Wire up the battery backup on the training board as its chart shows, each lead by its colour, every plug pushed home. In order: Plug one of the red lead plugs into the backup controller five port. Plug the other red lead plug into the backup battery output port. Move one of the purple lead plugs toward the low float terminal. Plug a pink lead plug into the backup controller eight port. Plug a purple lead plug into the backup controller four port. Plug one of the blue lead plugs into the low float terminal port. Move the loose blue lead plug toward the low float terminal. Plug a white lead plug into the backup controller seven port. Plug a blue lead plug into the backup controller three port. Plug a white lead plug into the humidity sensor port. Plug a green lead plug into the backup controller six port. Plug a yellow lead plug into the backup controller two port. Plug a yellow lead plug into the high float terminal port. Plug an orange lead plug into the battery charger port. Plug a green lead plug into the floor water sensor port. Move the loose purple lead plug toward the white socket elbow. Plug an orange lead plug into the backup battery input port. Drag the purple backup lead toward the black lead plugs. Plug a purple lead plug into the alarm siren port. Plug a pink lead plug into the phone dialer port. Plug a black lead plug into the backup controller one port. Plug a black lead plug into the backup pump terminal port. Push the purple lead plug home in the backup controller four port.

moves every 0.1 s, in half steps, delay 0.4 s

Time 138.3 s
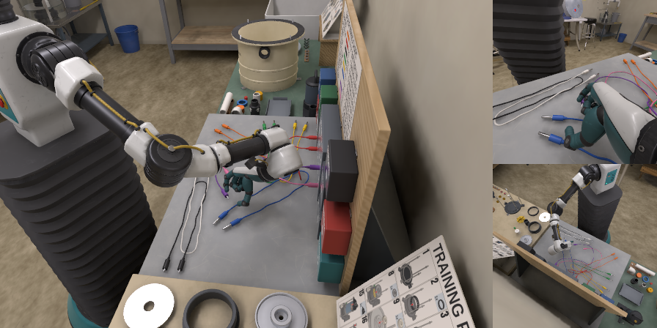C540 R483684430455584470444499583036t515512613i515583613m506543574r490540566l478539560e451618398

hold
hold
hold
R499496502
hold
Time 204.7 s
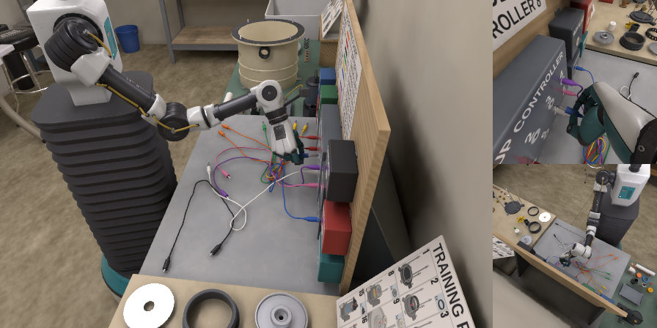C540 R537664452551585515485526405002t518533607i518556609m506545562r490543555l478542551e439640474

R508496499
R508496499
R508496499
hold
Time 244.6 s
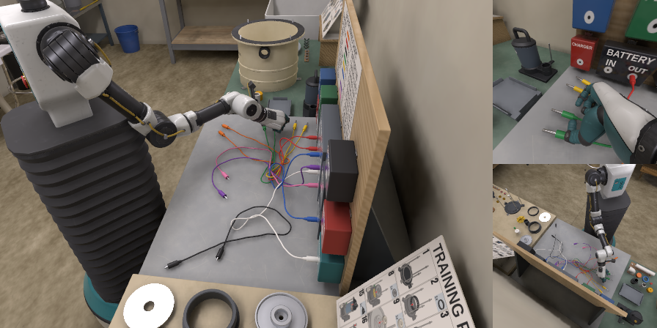C540 R522691539502584554600500497017t517523606i517568608m506544574r490540566l478539559e424648477

R515504498
R517504499
R508504499
R499504502
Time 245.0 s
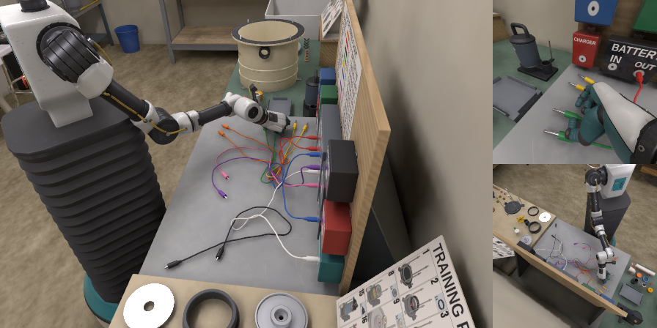C540 R523695540502584554600500496013t518527606i517566607m506544574r490540566l479539559e426647479

R493506502
R493508502
hold
hold
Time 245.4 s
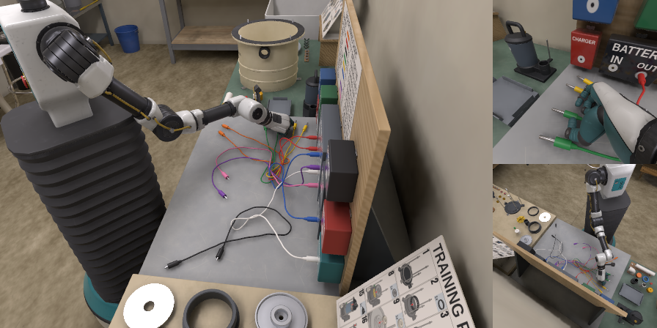C540 R527696540502585553600500496014t517526607i517568608m506544574r490540566l479539559e430645480

hold
Rt500505500i500495500
hold
Ri500495500
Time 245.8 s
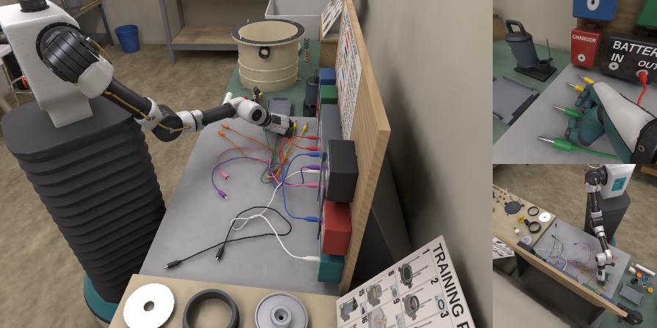C540 R526697540502584554600500496014t517527606i518568608m506544574r490540566l479539559e429645480

Ri501495500
Ri501495500
Rt500502500i501495500
Rt499503500i500495500
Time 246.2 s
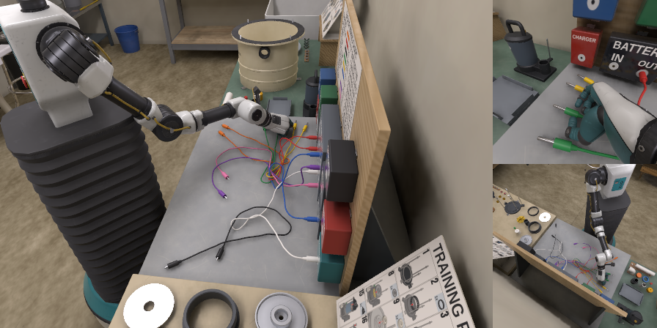C540 R526698540502584554600500496009t518529606i518564608m506544574r490540566l479539559e429645480

Rt500501499i500498499
Rt501510495i502490494m500500498r500500498l500500498
Rt502518490i504483489m500500497r500500497
Rt502520489i504481488m500500497l501500497
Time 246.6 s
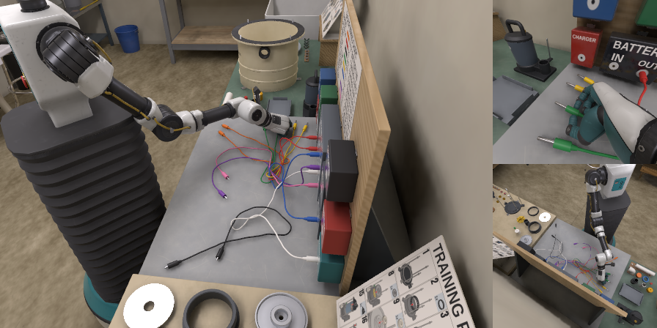C540 R526698540502584554600500496005t518532606i519559608m506544574r490540566l479539559e429645480

Rm500500497r500500497
R494502500t502519490m500500497r500500497l501501498
Rm500500497r500500497l500500498
Rm500500497r500500497l500500498
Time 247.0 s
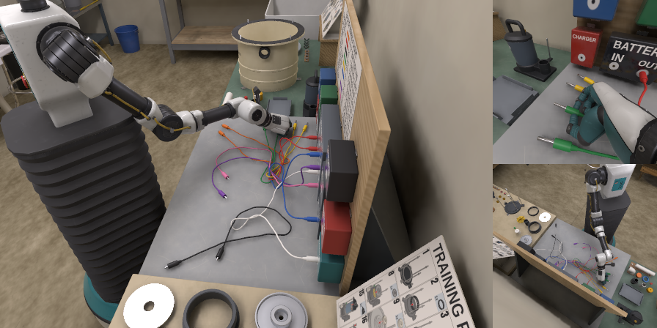C540 R526698540502584554600500496001t518534605i519557607m506544573r490540565l479539558e429645480

R496488499
R495460496500504503500t503519489m500500497r500501497l500501498
R498424487502516501500t503518490m500500497l500501498
R498394475500532503500t502514493i503486492m500500497r500501497l500501498
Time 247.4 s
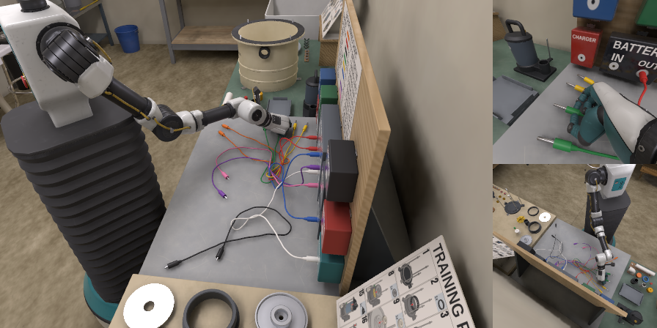C540 R526698540503584554600500496001t517535605i519557607m506544569r490540561l479540555e429645480

R494386455502546507500t501509496i502490495m500500497l500501498
R494390437502554510500t502511494i503488493m500501498r500501498
R495408418502562510500t502514493i503486491l500501499
R495428408503564508500t503516491i504484489r499502499
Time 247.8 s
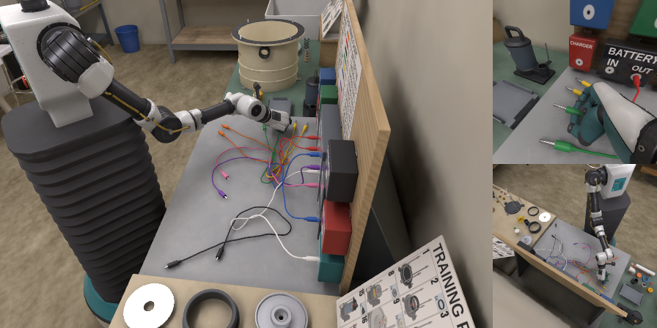C540 R526691539504584554600501492001t517535606i518557608m506544565r490541558l479540553e427646479

R495448403505564510500t503518490i504482488
R494462401506564508500t503519489i504481487
R493474398506566508500
R494488401508566507500
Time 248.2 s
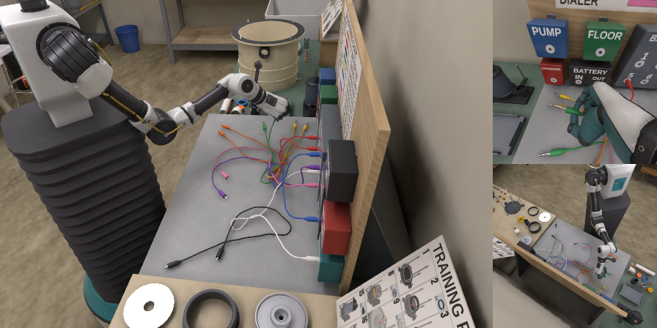C540 R526670527519584551590506457001t517535606i518557608m506545562r490542556l478541551e424648479

R495500400506566505500t503519488
R493514398507566504500
R498528397507566504500
R506544399509564502500t503518490i504482488
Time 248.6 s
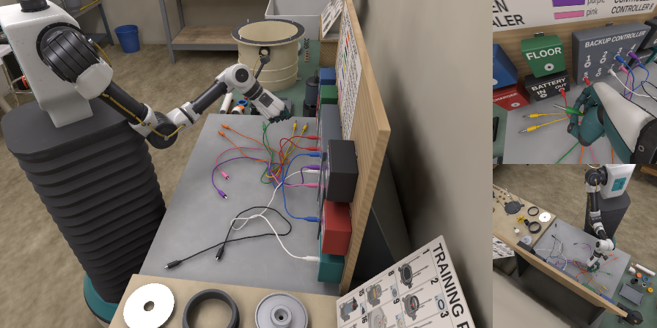C540 R526662507535583543562514422001t517535606i519557608m506545562r490543555l478542550e425649475

R521556407509558502500t502516491i503483489
R535562427507546501500t502514492i503485490
R542556446506532500500
R539540471501516498500t502516491i503483489
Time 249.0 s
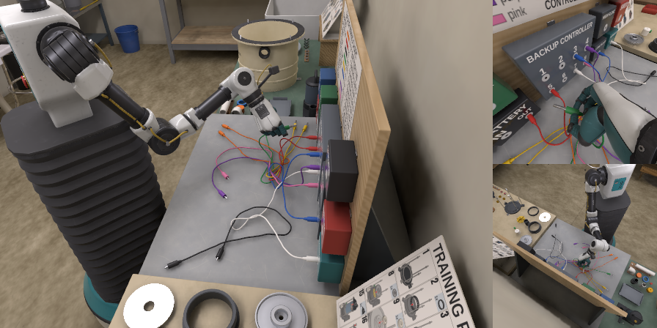C540 R526665486549582528520521404001t517535606i519557608m506545562r490543555l478542550e429649467

R527522487t503518489i504481487
R513506498t503519488i504481486
Rt503518489i504482487
Rt502514493i503486491
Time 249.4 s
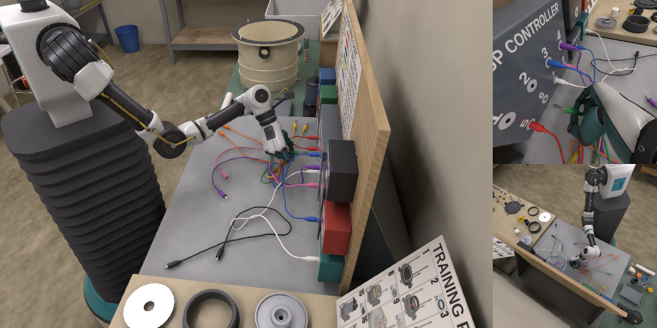C540 R534677469556582515487526404001t517535606i519557608m506545562r490543555l478542550e436647460

Rt501509496i502490494m500501499r500501499
Rt501508496
hold
R497496503m500500501r500500501
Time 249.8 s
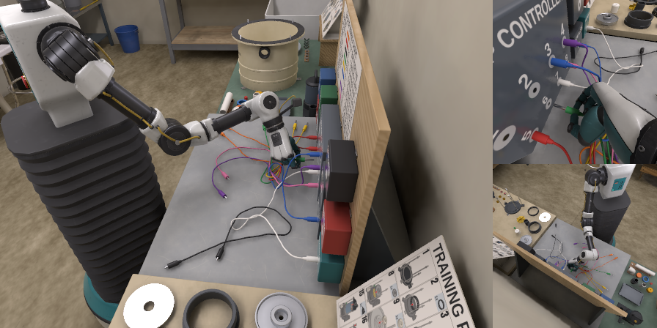C540 R538681467556582513485526405001t517535606i518557608m506545562r490543555l478542550e439645461

hold
hold
hold
R500494500500500503500
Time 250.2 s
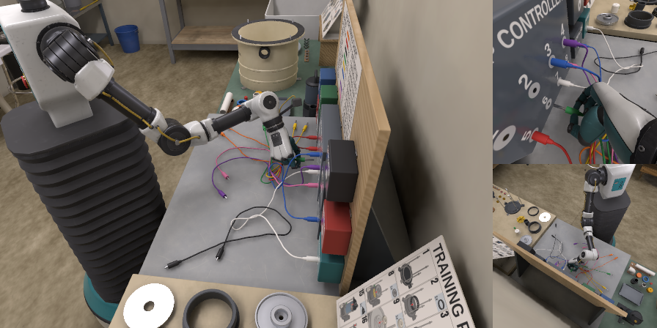C540 R538681467556582513485526405002t517534606i518557608m506546562r490544555l478542550e438645461

R504492498502500510500
R508490497504500514500
R508494497502500510500
R507496498
R504496498
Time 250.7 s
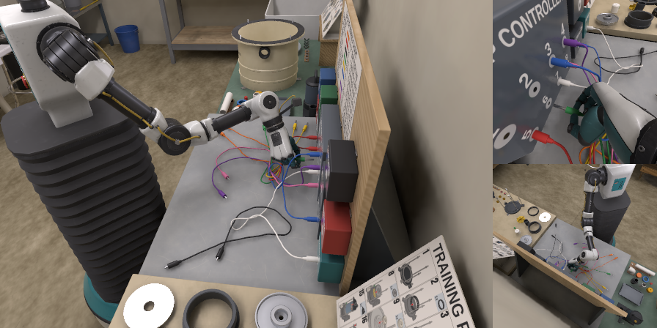C540 R538681468556582513485526405002t517534606i518557608m506546563r490543556l478542550e439645461

R506494500
R506496500
R507496498
R507496498
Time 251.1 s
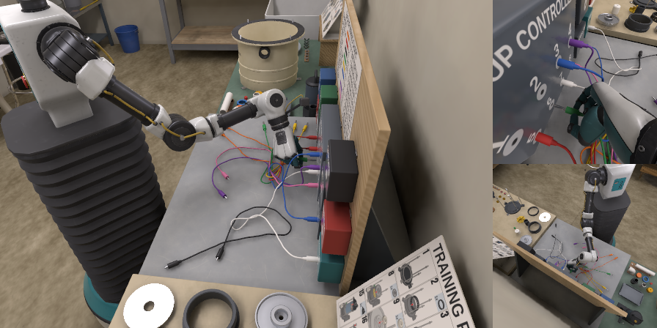C540 R540681467550585515483526405002t517534606i518557608m506546563r490543556l478542550e443642462

R507496498
hold
R500496500
hold
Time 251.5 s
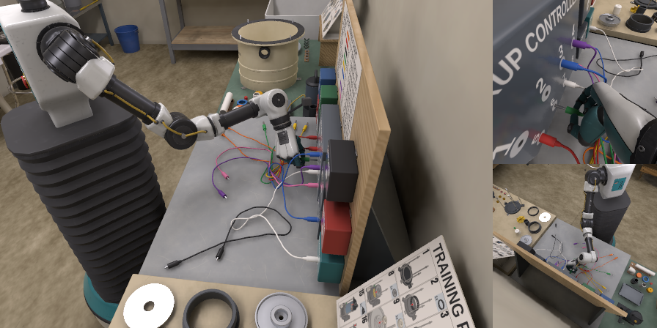C540 R541680467550585515484526405002t517534606i518557608m506546563r490543556l478542550e444641462

hold
R504496501
R510494501
R516494500t502510495
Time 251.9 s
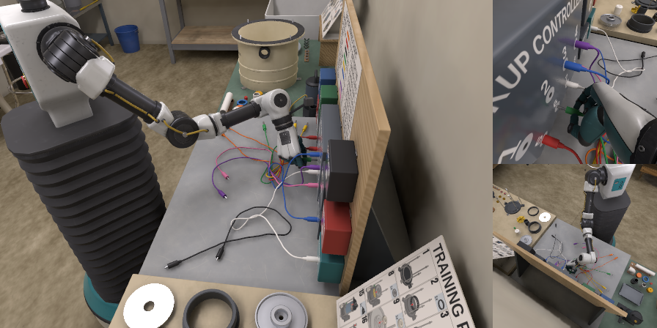C540 R543681466550585514483526405002t517534606i518557608m506546563r490543556l478542550e445640462

R518494500t503512494i503487492
R518494500t503514493i503486491
R518492500t503515492i503484490
R523492499t504517491i504482489
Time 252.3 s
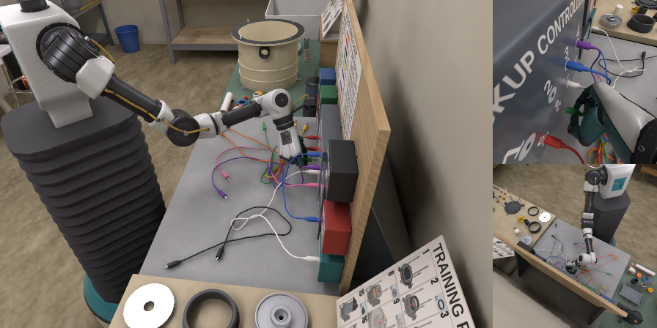C540 R544680467550585514483526405002t517534606i518557608m506546563r490543556l478542550e446639463

R525492498t504519490i504480487
R525494498
R523492499
hold
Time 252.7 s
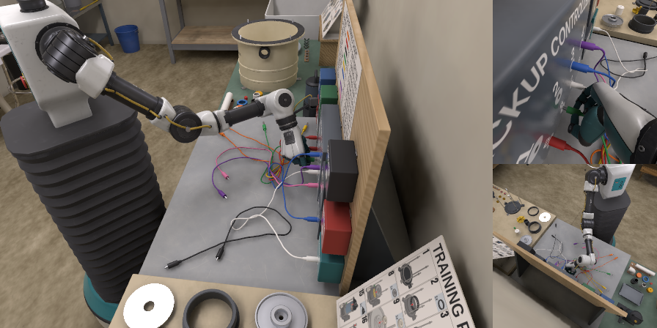C540 R546681466550585514483526405001t516535605i519557608m506546563r490543556l478542550e448636464

R516492500
hold
R516492500
Rt504514493i503485491
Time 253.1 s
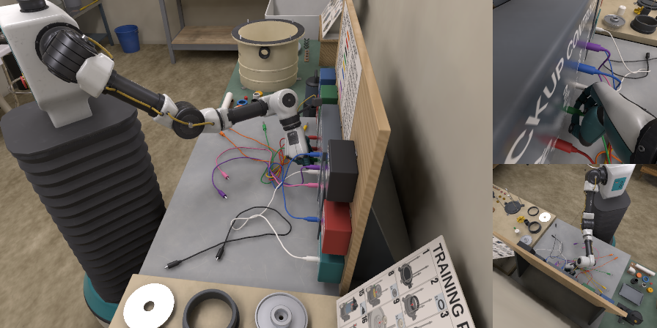C540 R548681466550586514483526405001t515535605i518557608m506546563r490543556l478542550e451634465

R504494501500498500500t501505498i501494497
R496494502t500499500i500501500
R493496502500500500500t500496501i499503500
R493496502t500495501i500504499
R490492502t500484501i498517499m500499505r500498503l500498503
R485486502t499479507i496528504m500499506r500499503l500499503
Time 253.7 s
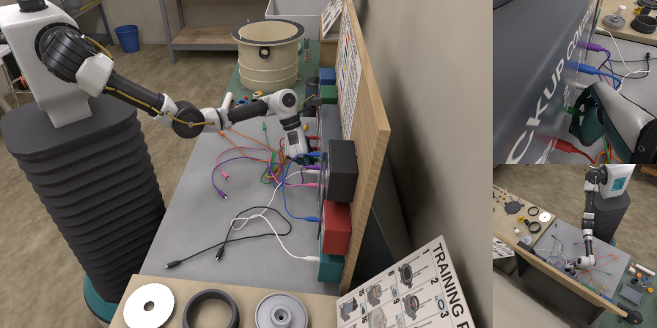C540 R548680466550585514483526405001t515535605i518558608m506546563r490543556l478542550e451634465

R473470506499494502500t500485506i497525505m500500506r500498506l501498506
R467456513499486502500t500492504i498515504m500500506r500499503l501499503
R465440531494466500500i500504502m500499505
R470438546489446501500i500495501m500499504r500500502l500500502
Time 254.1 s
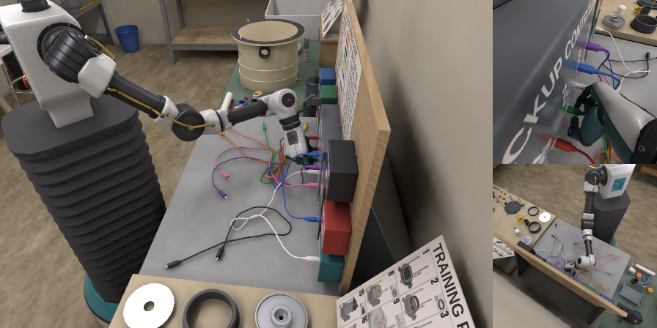C540 R548680466550585514483526405012t514528606i518565608m506545564r490543557l478541551e450635465

R480450557486434501500i501493500r500500503
R488466559484430500500t501500500r500500502
R485480551484432497500r500500502l501500502
R471488539486432495500i500499500
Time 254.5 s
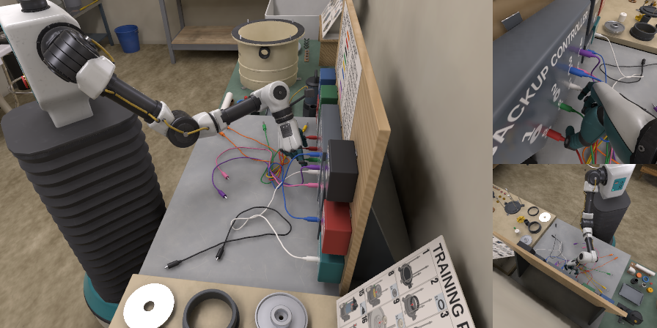C540 R542673469548586518494524403040t514512612i514590613m506544572r490541562l478539556e445640462

R448492523487432494500
R427496510487430491500r500499501
R416504501489430491500
R419508498492434493500
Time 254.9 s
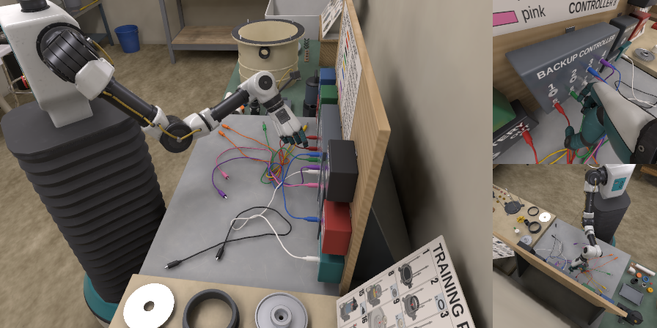C540 R538666481537588529539514409037t515512612i515583613m506544574r490541564l478539558e439644462

R432508496497442495500
R449506498498456496500
R472504499500474497500
hold
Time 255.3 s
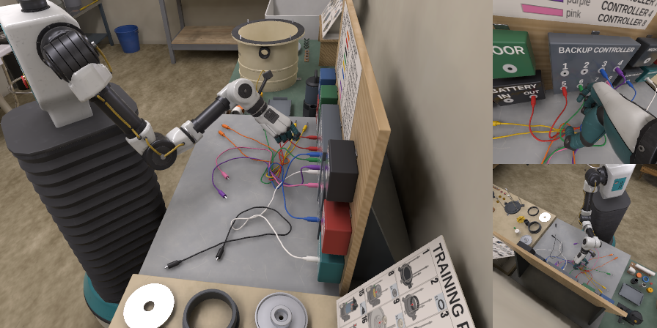C540 R525666484525590536578503437036t515512612i515583613m506544574r490540566l479539559e426653450

hold
hold
hold
hold
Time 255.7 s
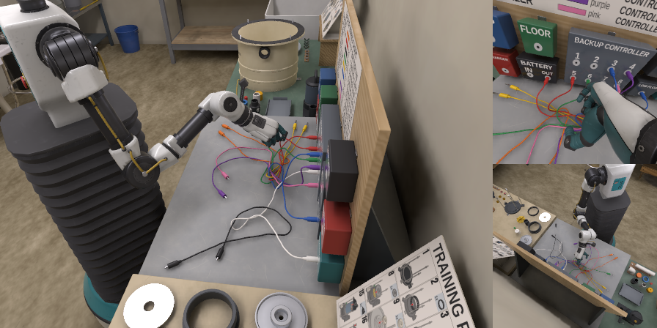C540 R514667483516590540593499464036t515512612i515582613m506544574r490540566l479539559e418654435

B504504497
B511512492
B520521485
B528529479
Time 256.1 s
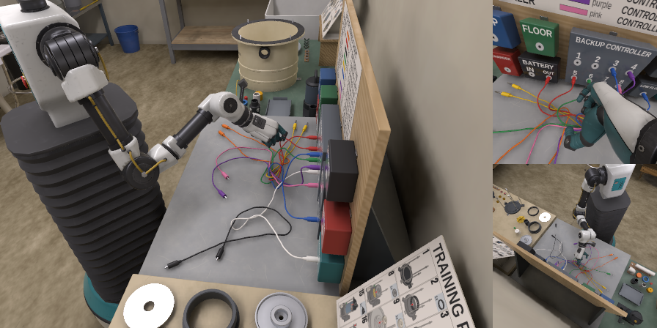C540 R514667483516590541594499465036t515512612i515582613m506544574r490540566l479539559e418654434

B535536473
B540542469
R502498501 B544547466
B548550464
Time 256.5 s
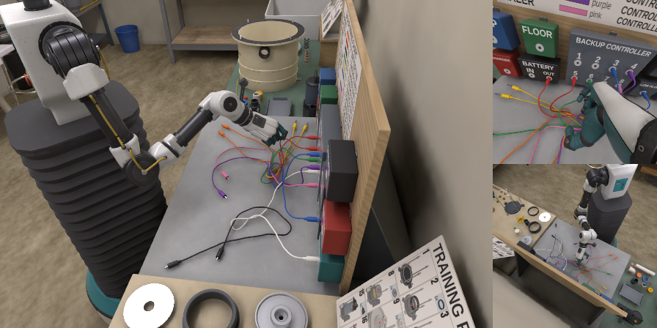C540 R515667486517590541593499462036t515512612i515582613m506544574r490540566l479539559e417654439

B548550463
B548549463
B546548465
B543545467
